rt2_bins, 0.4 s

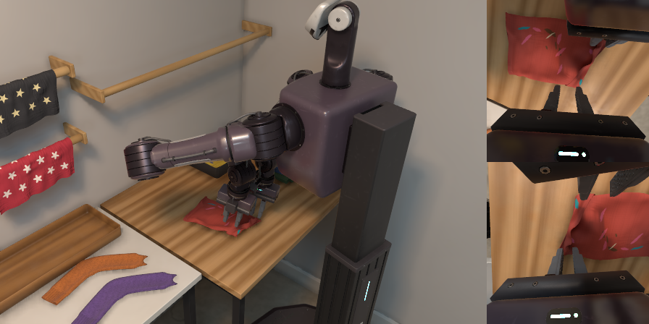R 253 67 838, 4 15 -99, 88 46 10, 18. L 249 178 865, 18 2 -98, -87 -47 -17, 30. Base. Camera -626 895 1822, 63 -55 -54, -64 -77 3

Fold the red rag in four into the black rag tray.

0 143 130 152 126 129 128 207 128 128 128 128 128 128 186 128 128 128
